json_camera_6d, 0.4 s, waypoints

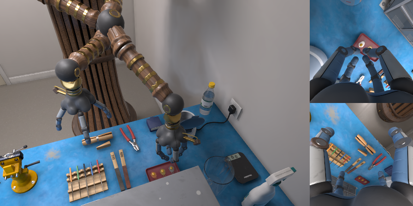R -314 81 949, -2 70 72, 94 -23 25, 195, tips 0 -110 179, 109 0 179, 0 109 179, -109 0 179. L 73 238 938, 2 83 56, 21 55 -81, 26, tips 0 19 179, 18 0 179, 0 -27 179, -18 0 179. Camera 920, 2 -70 -72
{"right": {"position": [-0.314, 0.081, 0.949], "rotation": [-0.341, -0.680, 0.649, 0.940, -0.228, 0.254], "gripper": 0.195, "thumb": [0.000, -0.110, 0.179], "index": [0.109, 0.000, 0.179], "middle": [0.000, 0.109, 0.179], "ring": [-0.109, 0.000, 0.179]}, "left": {"position": [0.073, 0.238, 0.938], "rotation": [0.977, -0.138, 0.163, 0.213, 0.548, -0.809], "gripper": 0.026, "thumb": [0.000, 0.019, 0.179], "index": [0.018, 0.000, 0.179], "middle": [0.000, -0.027, 0.179], "ring": [-0.018, 0.000, 0.179]}}

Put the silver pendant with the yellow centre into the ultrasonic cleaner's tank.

{"right": {"position": [-0.315, 0.081, 0.949], "rotation": [-0.341, -0.679, 0.650, 0.940, -0.229, 0.254], "gripper": 0.195, "thumb": [0.000, -0.110, 0.179], "index": [0.109, 0.000, 0.179], "middle": [0.000, 0.109, 0.179], "ring": [-0.109, 0.000, 0.179]}, "left": {"position": [0.073, 0.238, 0.938], "rotation": [0.977, -0.138, 0.163, 0.212, 0.548, -0.809], "gripper": 0.010, "thumb": [0.000, 0.020, 0.179], "index": [0.017, 0.000, 0.179], "middle": [0.000, -0.008, 0.168], "ring": [-0.017, 0.000, 0.179]}}
